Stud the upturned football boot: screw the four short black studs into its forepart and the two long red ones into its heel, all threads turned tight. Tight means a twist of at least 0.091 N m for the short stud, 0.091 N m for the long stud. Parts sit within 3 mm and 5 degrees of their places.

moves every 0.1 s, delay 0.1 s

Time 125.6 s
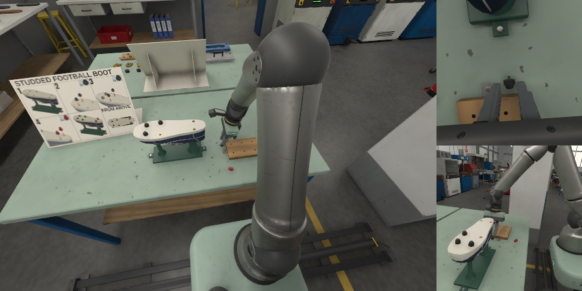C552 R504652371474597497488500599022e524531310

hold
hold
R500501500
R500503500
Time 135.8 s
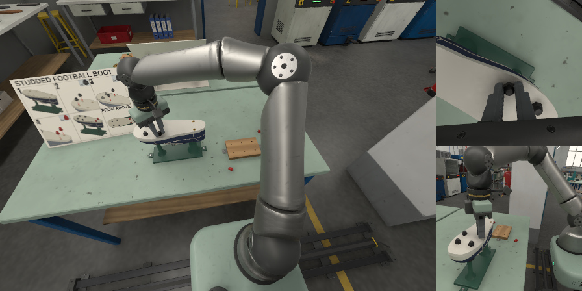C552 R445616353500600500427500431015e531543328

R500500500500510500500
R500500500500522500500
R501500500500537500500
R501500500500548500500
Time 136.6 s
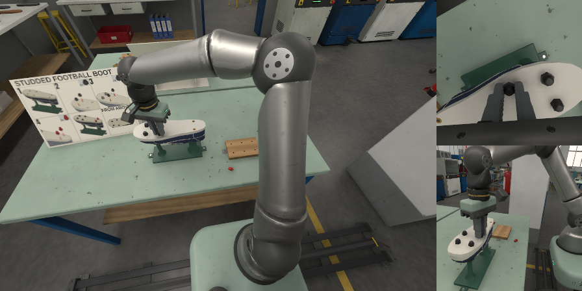C552 R445616353500600499408500539015e525535317

R500500500500554499500
R500500500500555499500
R500500500500555500500
R500500500500555500500
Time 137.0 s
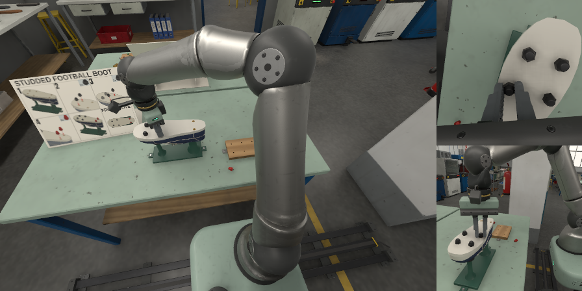C552 R445616353500600499467500594015e520531310

R500500500500554500500
R500500500500554500500
R500500500500555500500e494497493
R500500500500555500500
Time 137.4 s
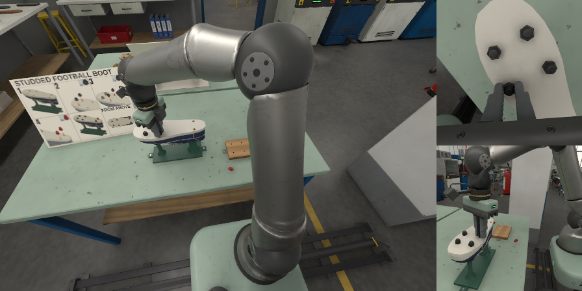C552 R445616353499600500557500582015e517529305

R500500500500554500500
R500500500500554500500
R500500500500555500500
R500500500500555500500
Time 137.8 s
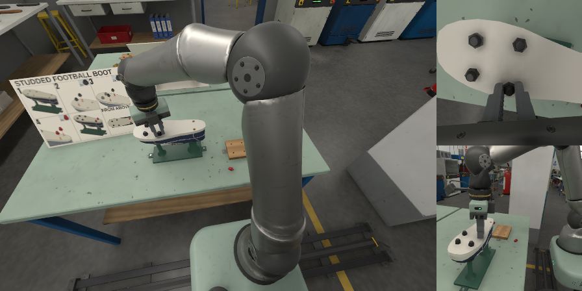C552 R445616353500600500597500524015e514528301

R500500501500554500500
R500500501500555500500
R500500501500555500500
R500500500500555500500
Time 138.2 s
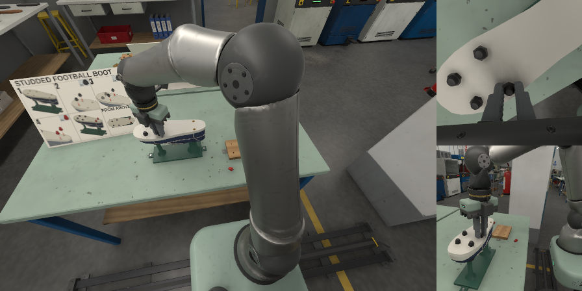C552 R445616353500600500583500444015e511527298

R500501500500555500500
R500501500500554500500
R500501500500554500500
R501501500500555500500
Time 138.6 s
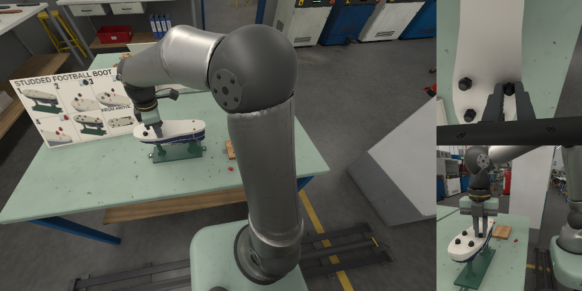C552 R445616353500600500515500401015e508527295

R501501500500555500500
R501501500500553500500
R500501500500539500500
R501501500500523499500e490501492
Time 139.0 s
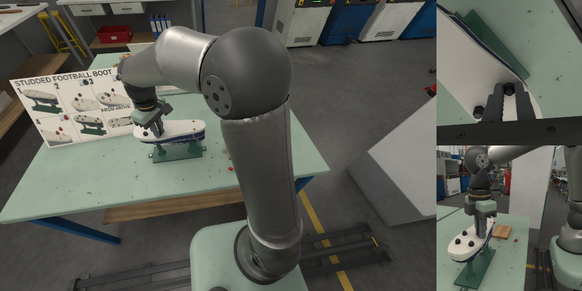C552 R445616353500600500444500417015e506527293

R501501500500515499500e481501483
R501502500500513499500e475502478
R501501500500511500500e477503480
hold
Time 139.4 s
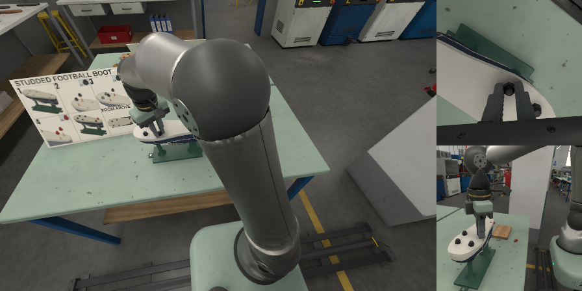C552 R445616353500600500428500431015e498527285

hold
hold
R500500500500500500500
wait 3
R500500500500500500510
hold
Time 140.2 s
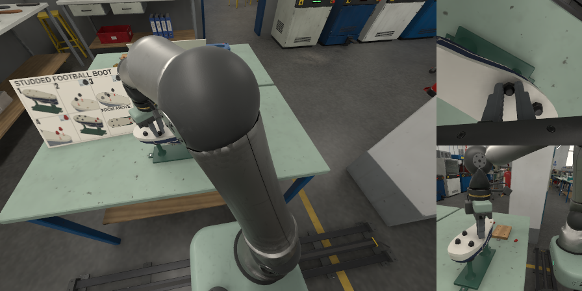C552 R445616353500600500427500431015e497528285

hold
hold
R500500500500497500500
R500500500500487500500
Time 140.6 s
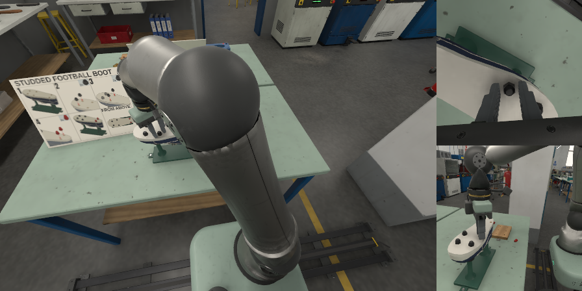C552 R445616353500600500428500430025e497528285

R500500500500474500500
R500500500500460500500
R500500500500450500500
R500500500500446500500
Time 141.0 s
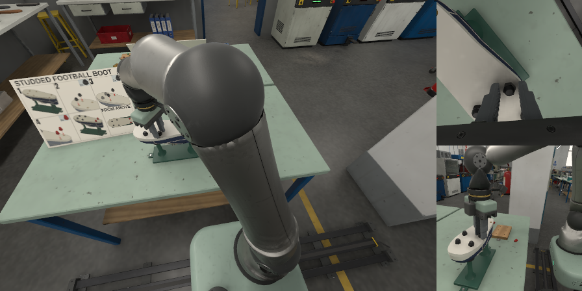C552 R445616353500600500477500403025e499527286

R500500500500446500500
R500501500500446500500
R500501500500445500500
R500500500500445500500
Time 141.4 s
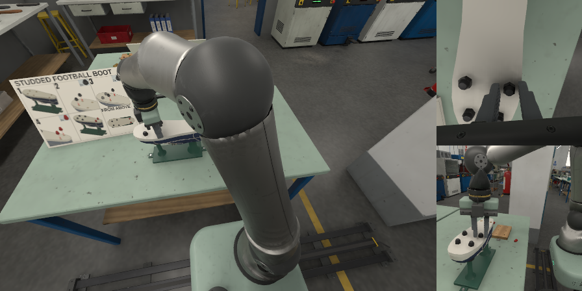C552 R445616353500600500556500417025e501527289

R500500500500445500500
R500500500500445500500
R500500500500446500500
R500500500500446500500
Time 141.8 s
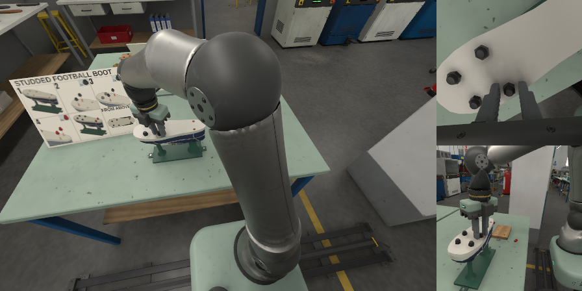C552 R445616353500600500599500486025e504527291

R500500500500445500500
R500500500500445500500
R500500500500446500500
R500500500500446500500
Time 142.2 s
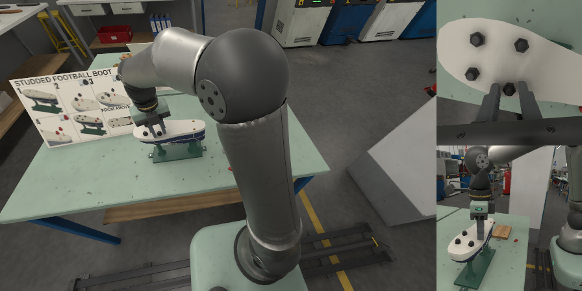C552 R445616353499600500577500564025e506527293

R500500500500445500500
R500500500500445500500
R500500500500445500500
R500500500500446500500
